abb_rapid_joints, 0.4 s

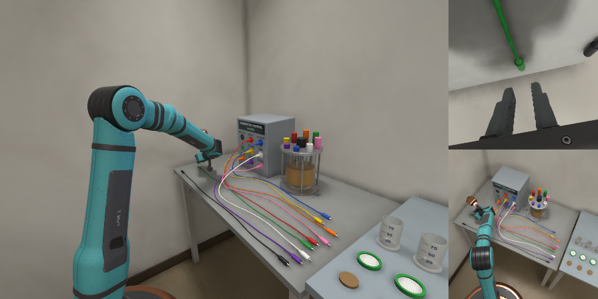R joints -50 15 109 72 48 -107, 437 694 808, -26 78 -56, -95 -32 0, 22. Base. Camera 345 -469 1251, 19 93 -31, 97 -22 -7
MoveAbsJ [-50.1,14.6,109.2,72.4,47.7,-107.4], vmax, fine, tool0;
g_MoveTo 22.2;
Set_base [0.0,0.0,0.0];

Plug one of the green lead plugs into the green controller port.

MoveAbsJ [-51.6,16.9,109.5,75.5,45.4,-110.2], vmax, fine, tool0;
Set_base [-0.1,0.0,0.0];
